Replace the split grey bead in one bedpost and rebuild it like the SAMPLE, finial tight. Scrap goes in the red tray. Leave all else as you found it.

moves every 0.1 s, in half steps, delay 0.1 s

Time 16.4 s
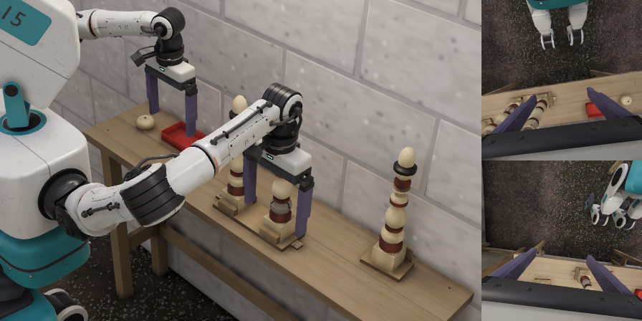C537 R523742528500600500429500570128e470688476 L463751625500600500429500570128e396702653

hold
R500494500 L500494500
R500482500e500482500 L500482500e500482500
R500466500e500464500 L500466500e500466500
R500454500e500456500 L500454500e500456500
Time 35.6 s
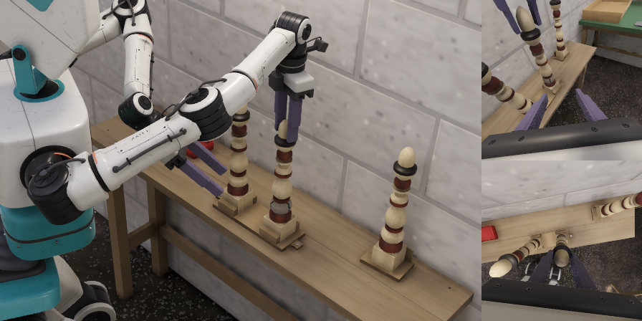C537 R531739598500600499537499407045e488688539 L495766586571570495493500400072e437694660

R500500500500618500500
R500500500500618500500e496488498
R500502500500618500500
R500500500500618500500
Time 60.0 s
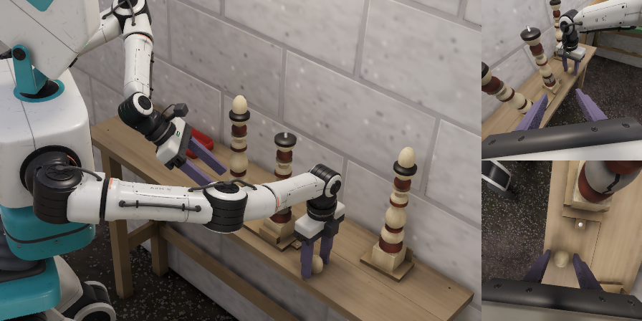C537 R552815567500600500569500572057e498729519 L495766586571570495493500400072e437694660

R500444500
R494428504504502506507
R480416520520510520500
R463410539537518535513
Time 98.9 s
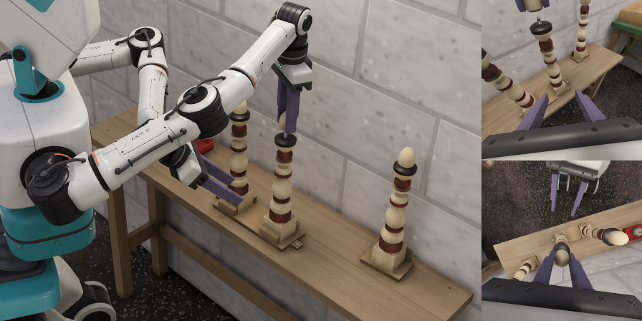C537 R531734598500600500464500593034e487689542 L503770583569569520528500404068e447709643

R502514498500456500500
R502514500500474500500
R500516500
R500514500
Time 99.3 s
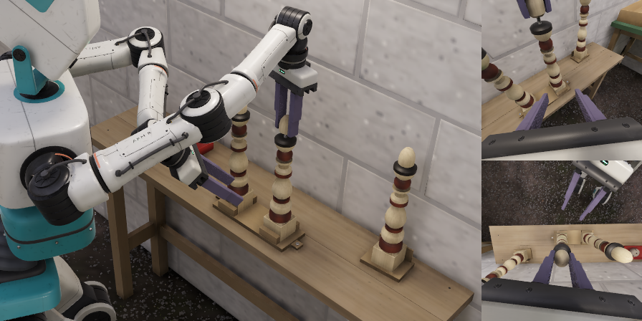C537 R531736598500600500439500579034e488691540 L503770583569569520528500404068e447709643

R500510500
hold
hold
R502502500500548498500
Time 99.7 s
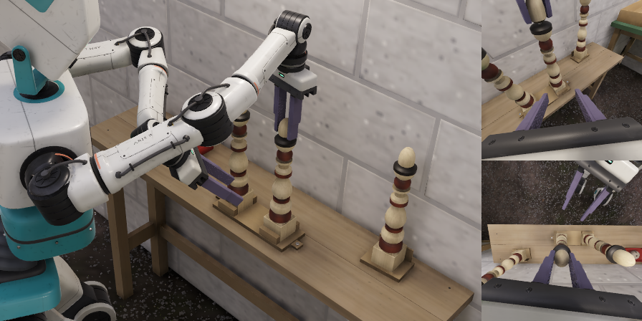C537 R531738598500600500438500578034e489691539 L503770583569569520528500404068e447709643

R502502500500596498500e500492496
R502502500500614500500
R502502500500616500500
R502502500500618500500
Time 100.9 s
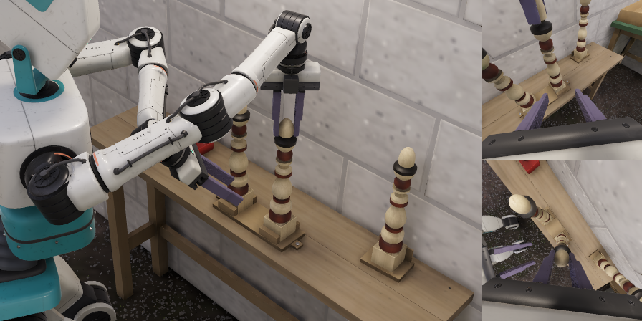C537 R531738598500600500600500492034e488689539 L503770583569569520528500404068e447709643

R500502498500616500500
R500502498500616500500e498488502
R500502498500616502500
R500502500500616502500
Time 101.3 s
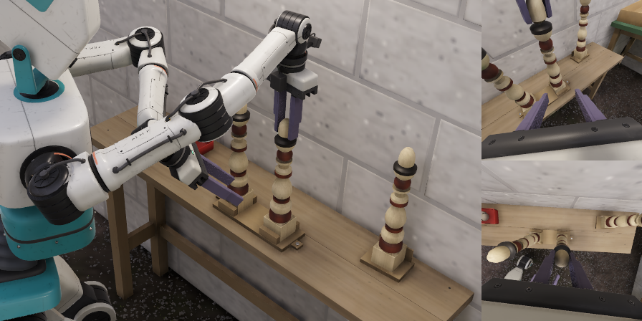C537 R531738598500600500566500425034e488688539 L503770583569569520528500404068e447709643

R500502500500616500500
R500502500500616500500
R500502500500616500500
R500502500500616500500
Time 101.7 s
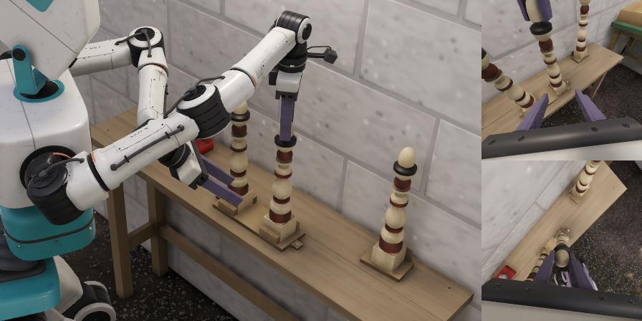C537 R531738598500600500474500404034e487687539 L503770583569569520528500404068e447709643

R500502500500616500500
R500502500500616500500
R500502500500616500500
R500502502500616500500
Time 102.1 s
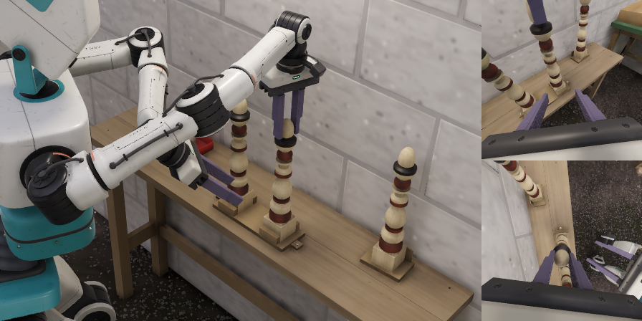C537 R531738598500600500409500459034e487686539 L503770583569569520528500404068e447709643

R500502502500608500510
R500502502500568500500
hold
hold
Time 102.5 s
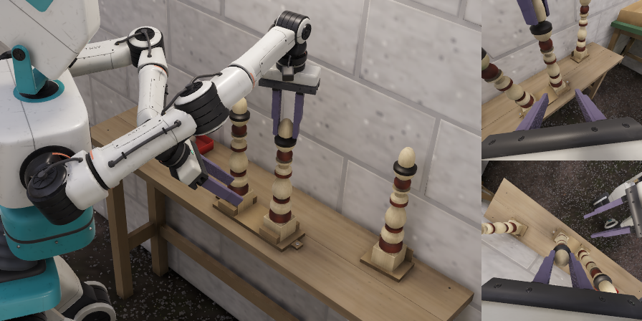C537 R531739598500600500404500530043e487685539 L503770583569569520528500404068e447709643

R500500500500492500500
R500498500500450500500
R500498500500406500500
R500500500500386500500
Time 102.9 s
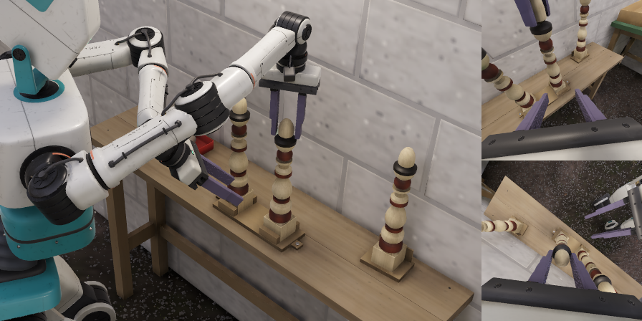C537 R531739598500600500401500516044e487686539 L503770583569569520528500404068e447709643

R500502500500382500500
R500500500500382500500
R500500500500382500500
R500500500500382500500
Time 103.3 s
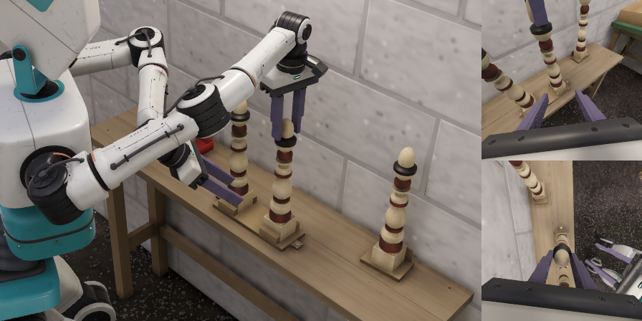C537 R531739598500600500425500434044e487687539 L503770583569569520528500404068e447709643

R500500500500382500500
R502500500500382500500
R500500500500382500500
R500500500500382500500
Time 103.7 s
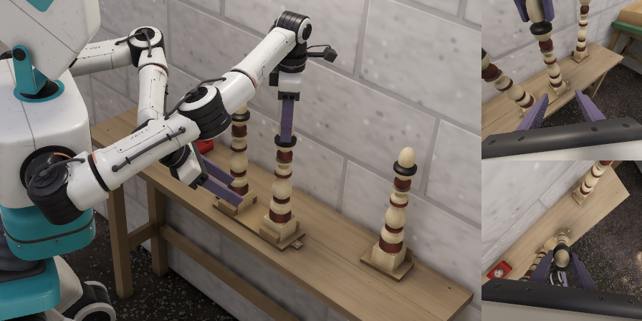C537 R531739598500600500493500400044e488688539 L503770583569569520528500404068e447709643

R500500500500382500500
R500500500500382500500
R500500500500382500500
R500500500500382500500
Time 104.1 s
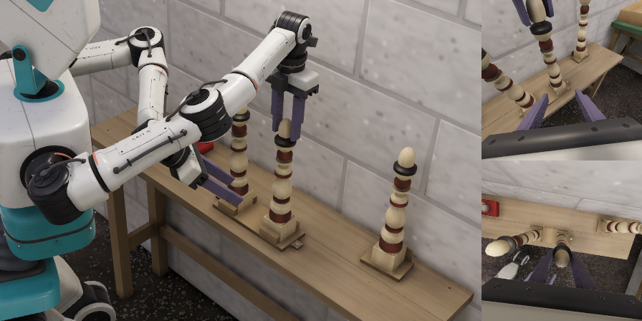C537 R531739598500600499573500432044e488689539 L503770583569569520528500404068e447709643

R500500500500382502500e498498500
R500500500500382502500
R500500500500382500500
R500502500500382500500
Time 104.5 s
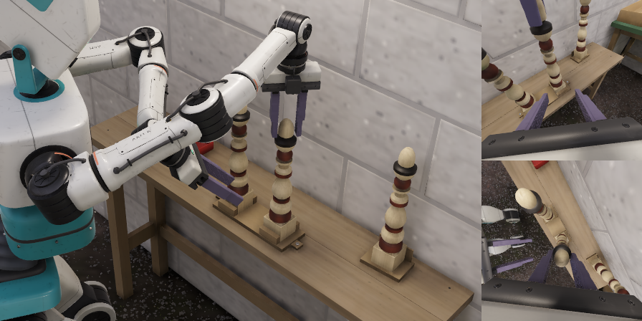C537 R531739598500600500597500525044e488689539 L503770583569569520528500404068e447708643

R500500500500382500500
R500500500500382500500
R500500500500382500500
R500500500500382500500
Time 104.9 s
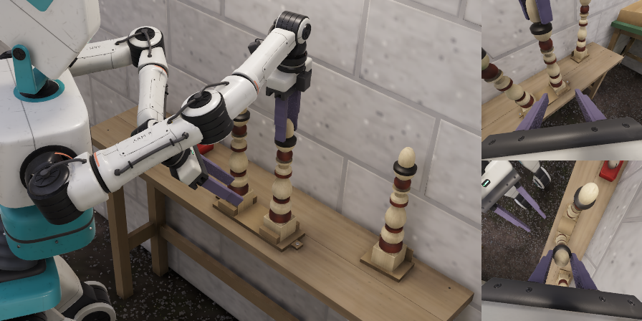C537 R531739598500600500541500591044e489690539 L503770583569569520528500404068e447709643

R500500500500390500479
R500500500500432500500
R500500500500476500500
hold
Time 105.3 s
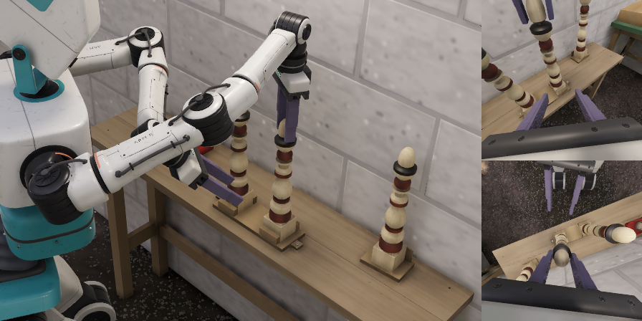C537 R531739598500600500472500596044e489691538 L503770583569569520528500404068e447709643

R500500500
hold
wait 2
R500500500500550500500
R500500500500598500500
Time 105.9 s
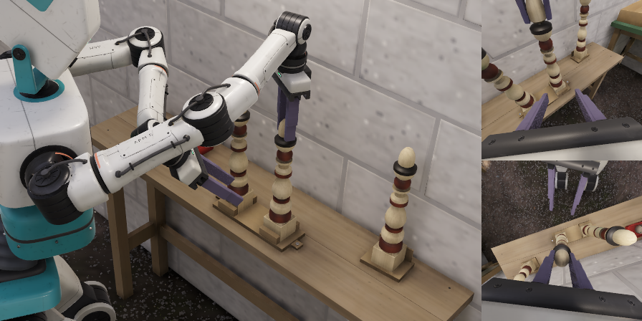C537 R531739598500600500472500596035e489691538 L503770583569569520528500404068e447708643

R500500500500616500500
R500500500500618500500
R500500500500618500500
R500500500500618500500
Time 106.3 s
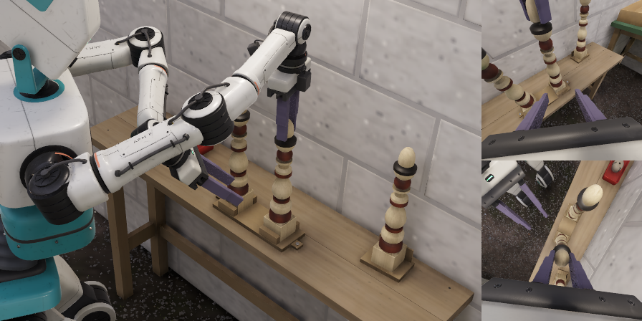C537 R531739598500600500546500589035e489690538 L503770583569569520528500404068e447708643

R500500500500618500500
R500500500500618500500
R500500500500618500500e496490504
R500500500500620500500
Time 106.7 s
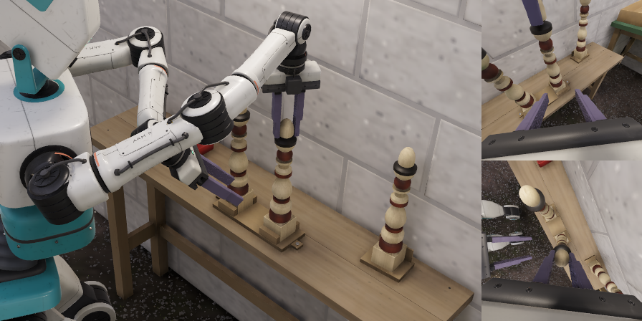C537 R531739598500600500600500509035e489690539 L503770583569569520528500404068e447708643

R500500500500620500500
R500500500500618500500
R500500500500618500500
R502500500500618500500
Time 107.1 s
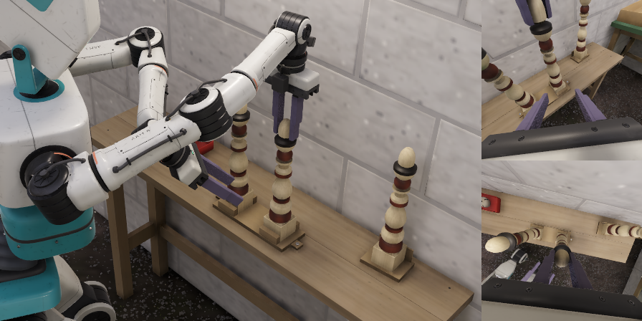C537 R531739598500600500569500428035e488688539 L503770583569569520528500404068e447709643

R502500500500618500500
R502500500500618500500
R502500500500618500500
R502500500500618500500
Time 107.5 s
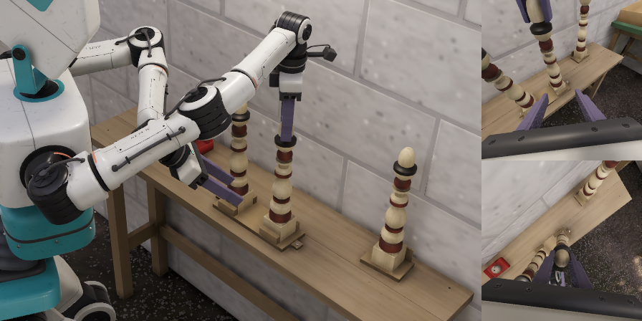C537 R531739598500600500488500401035e488688539 L503770583569569520528500404068e447709643

R502500500500620500500
R502500500500620500500
R502500500500618498500
R502500500500618498500e496486496
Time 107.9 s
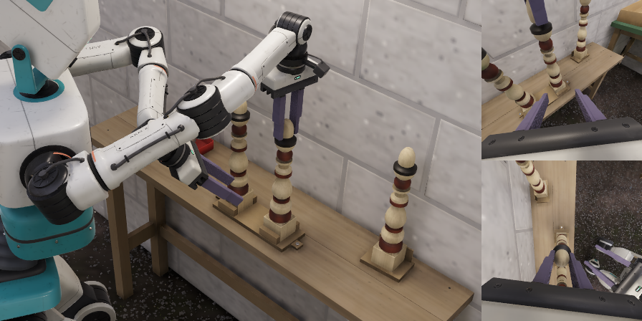C537 R531739598500600500415500448035e488687539 L503770583569569520528500404068e447708643

R502500500500618500500
R502500500500610500510
R502500500500568498500
R500500500500524500500
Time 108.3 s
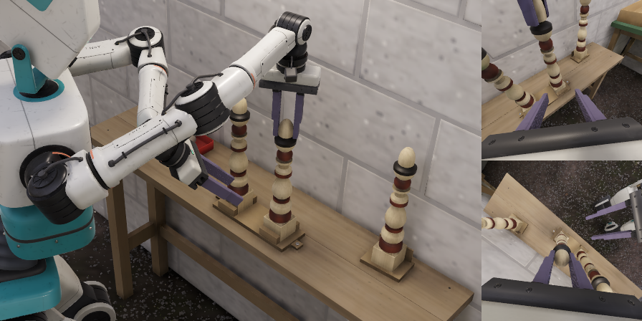C537 R531739598500600500404500527035e487685539 L503770583569569520528500404068e447708643

R500500500500504500500
R500500500500492500500
R500500500500450500500
R500500500500406500500
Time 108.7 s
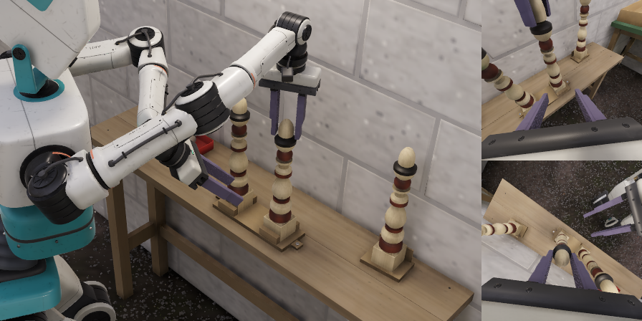C537 R532739598500600500403500524045e487685538 L503770583569569520528500404068e447708643

R500500500500386500500
R500500498500382500500
R500500500500382500500
R500500500500382500500
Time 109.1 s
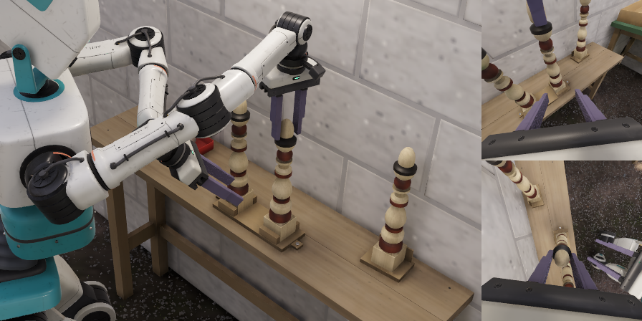C537 R531739598500600500418500443045e488686538 L503770583569569520528500404068e447708643

R500500500500382498500
R500500500500382500500
R500500500500382500500
R498502502500380500500
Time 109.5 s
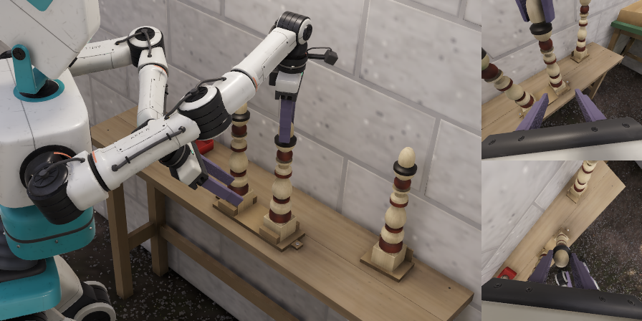C537 R531739598499600500492500400045e488688539 L503770583569569520528500404068e447708643

R500502500500382500500
R500500500500382500500
R500498500500382500500
R500500500500382500500
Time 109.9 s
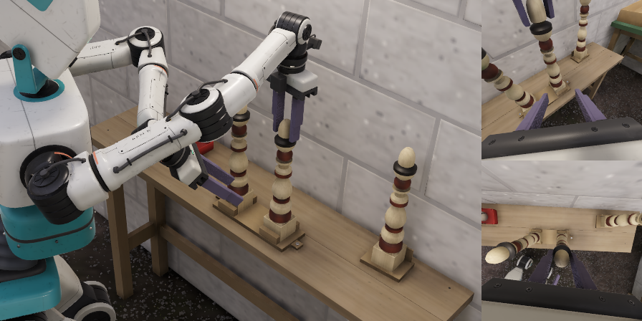C537 R531739598500600499573500432045e488689539 L503770583569569520528500404068e447708643

R500500500500382500500
R502500500500382500500
R500500500500382502500
R500502500500382500500
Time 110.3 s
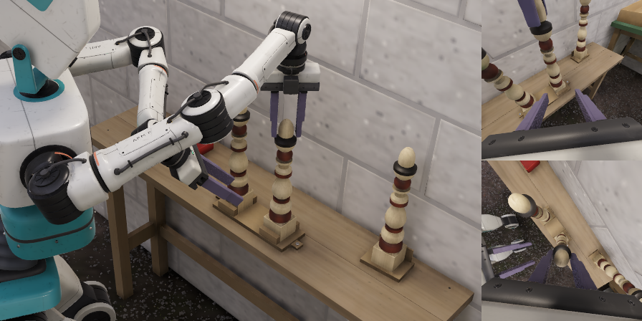C537 R531739598500600500599500514045e489690539 L503770583569569520528500404068e447708643

R500500500500382500500
R500500500500382500500
R500500500500382500500
R500500500500382500500
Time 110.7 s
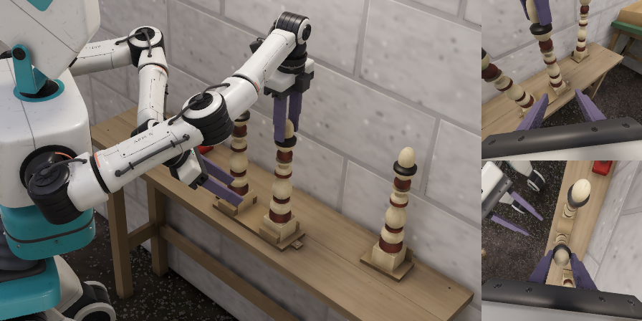C537 R531739598500600500560500580045e489691538 L503770583569569520528500404068e447708643

R500500500500382500500
R500500500500390500479
R500500500498432500500
R500500500498476500500
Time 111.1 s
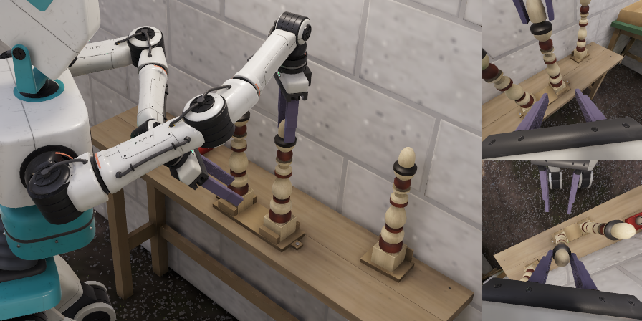C537 R531739598500600500472500596045e490691538 L503770583569569520528500404068e447708643

R500500500500496500500
hold
R500500500
hold
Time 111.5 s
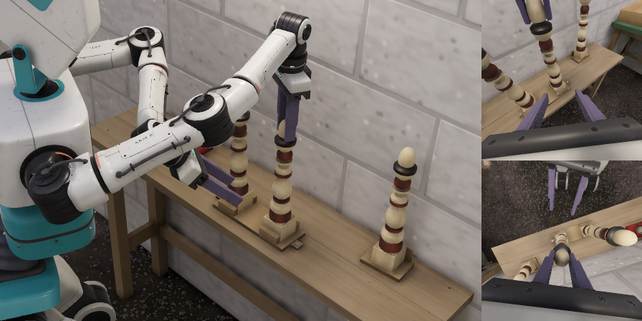C537 R531739598500600500467500594034e490691538 L503770583569569520528500404068e447708643

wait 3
R500500500500550500500
R500500500500600500500e496490500
R500500500500616500500
R500500500500618500500
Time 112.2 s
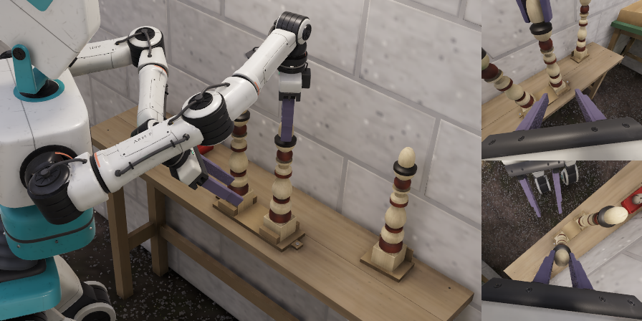C537 R531739598500600500514500599034e489691539 L503770583569569520528500404068e447708643

R500500500500618500500
R500500500500618500500
R500500500500618500500
R500500500500618500500
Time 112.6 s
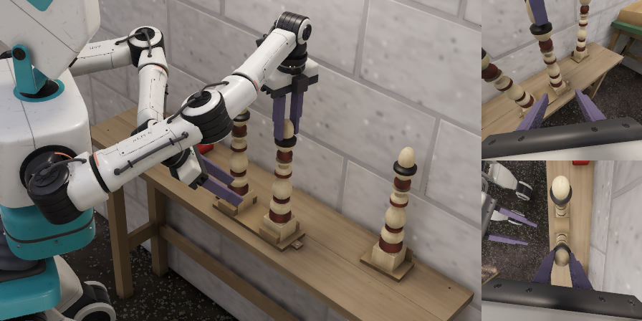C537 R531739598500600500586500551034e489690539 L503770583569569520528500404068e447708643

R500500500500618500500
R500500500500618500500
R500500500500618500500
R500500500500618500500
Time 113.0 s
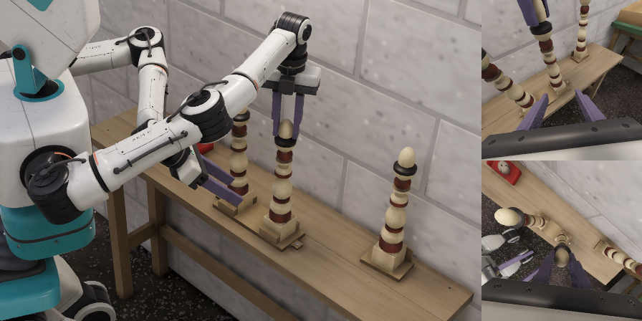C537 R531739598500600500594500465034e489689539 L503770583569569520528500404068e447708643

R500500500500620500500
R502500500500620500500
R502500500500618500500
R502500500500618500500
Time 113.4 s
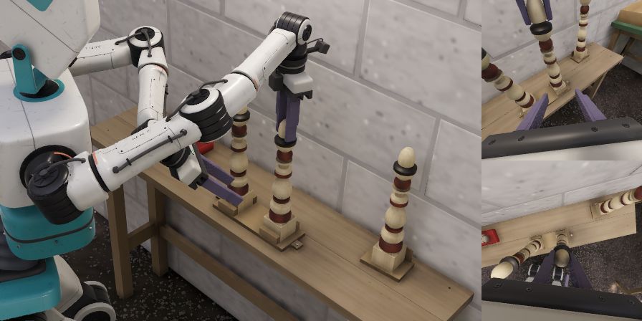C537 R531739598500600500531500405034e489689538 L503770583569569520528500404068e447708643

R502500500500618500500e494490501
R502500500500618500500
R502500500500618500500
R502500500500620500500
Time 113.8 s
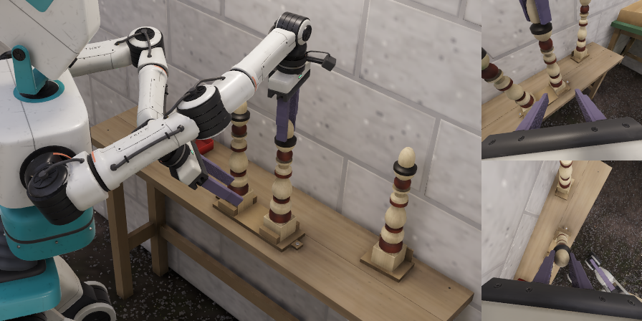C537 R531739598500600500446500416034e488687538 L503770583569569520528500404068e447709643

R502500500500620500500
R502500500500618500500
R502500500500618500500
R502500500500610500510
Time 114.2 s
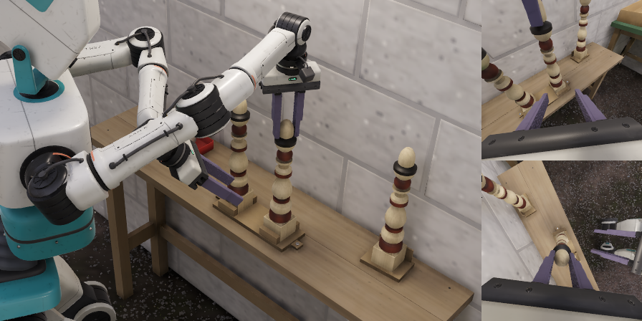C537 R531739598500600501402500478034e487686538 L503770583569569520528500404068e447709643

R500500500500568500500
R500500498500524500500
hold
R500500500
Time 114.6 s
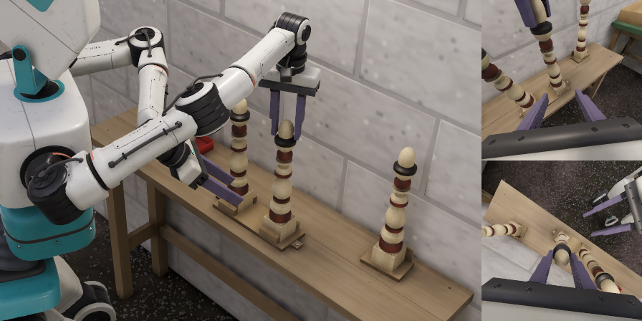C537 R531739598500600500405500531045e487685538 L503770583569569520528500404068e447709643

hold
R500500502500492500500
R500500500500450500500
R500500500500406500500
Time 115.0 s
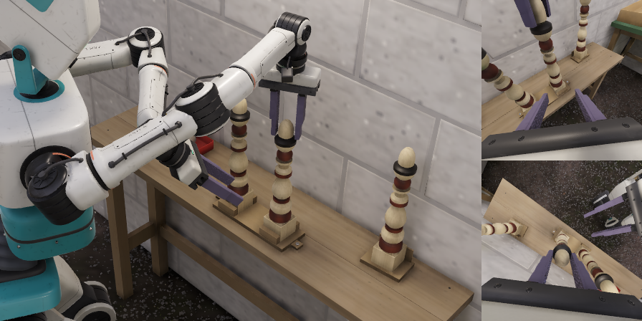C537 R531739598500600501404500529044e487685538 L503770583569569520528500404068e447709643

R500502498500386500500
R500502500500382500500
R500500500498382500500
R500500502500382500500
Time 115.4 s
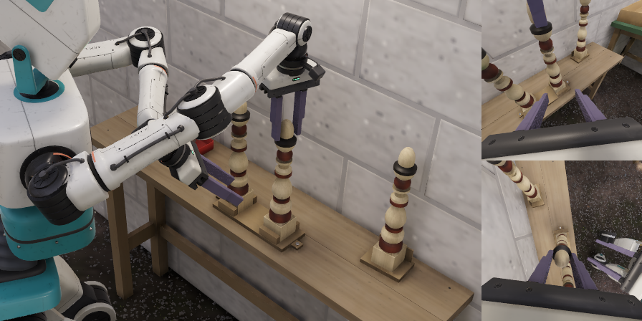C537 R531739598500600501418500443044e488687538 L503770583569569520528500404068e447709643

R500500500500382500500
R500500498500382500500
R500500500500382498500
R500500500500382500500
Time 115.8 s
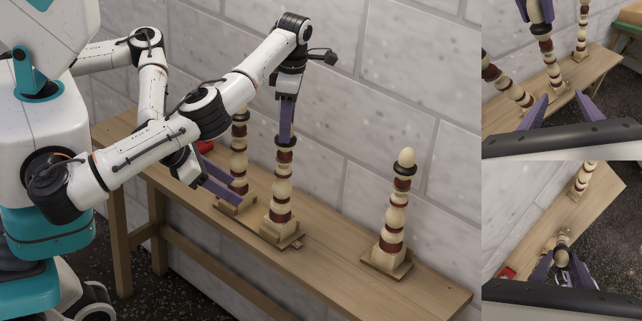C537 R531739598499600500493500400044e488688539 L503770583569569520528500404068e447709643

R500500500500382500500
R500500502500382500500
R500500500500382500500
R500500500500382500500
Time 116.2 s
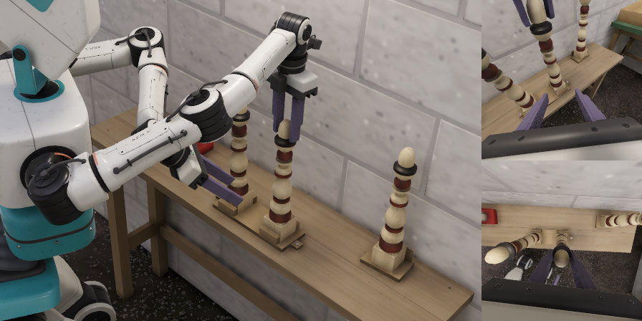C537 R531739598500600499573500432044e488689539 L503770583569569520528500404068e447709643

R502500500500382500500
R500500500500382502500e498498498
R500500500500382500500
R500500500500382500500
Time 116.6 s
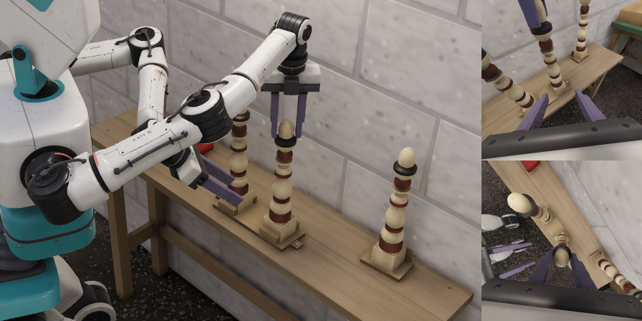C537 R531739598500600499599500514044e489690539 L503770583569569520528500404068e447709643

R500500500500382500500
R500500500500382500500
R500500500500382500500
R500500500500382500500
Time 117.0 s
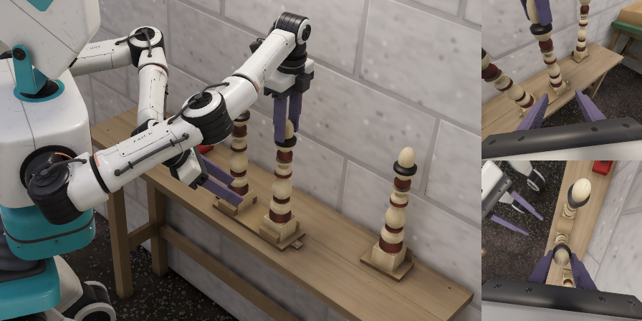C537 R531739598501600500551500586044e489690538 L503770583569569520528500404068e447709643

R500500500500382500500
R500500500500390500479
R500500500498432500500
R500500500498476500500
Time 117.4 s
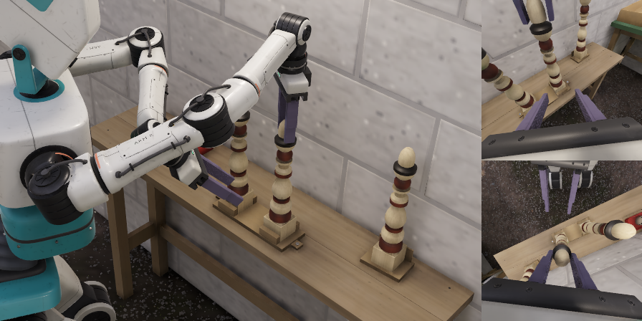C537 R531739598500600501471500596044e490691538 L503770583569569520528500404068e447709643

hold
hold
hold
R500500500500550500500
R500500500500600500500
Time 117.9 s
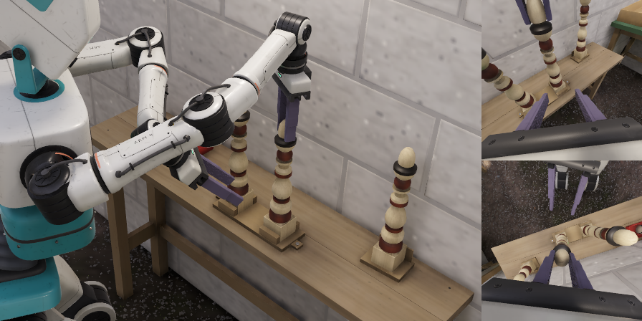C537 R531739598500600500472500596034e489691539 L503770583569569520528500404068e447709643

R500500500500616500500
R500500500500618500500
R500500500500618500500
R500500500500618500500
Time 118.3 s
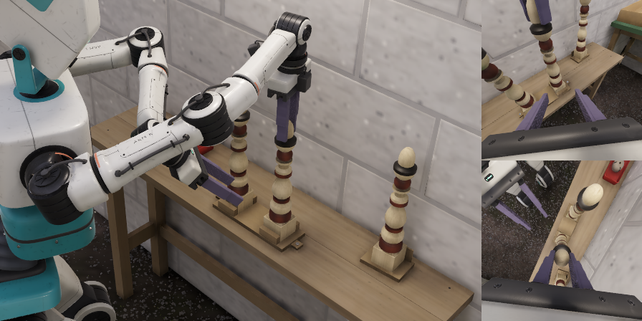C537 R531739598500600500556500583034e489691539 L503770583569569520528500404068e447709643

R500500500500618500500
R500500500500618500500
R500500500500618500500e496490500
R500500502500618500500
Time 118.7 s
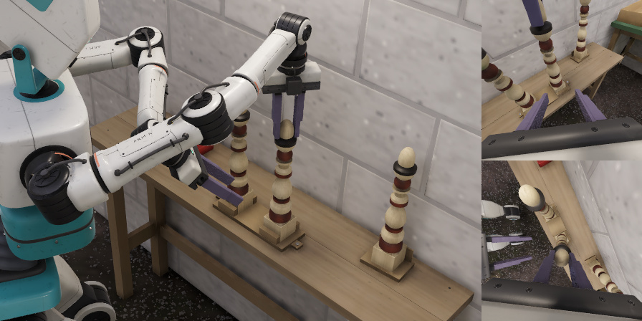C537 R531739598500600500598500520034e489690538 L503770583569569520528500404068e447709643

R500500502500620500500
R500500502500620500500
R502500502500618500500
R502500502500618500500
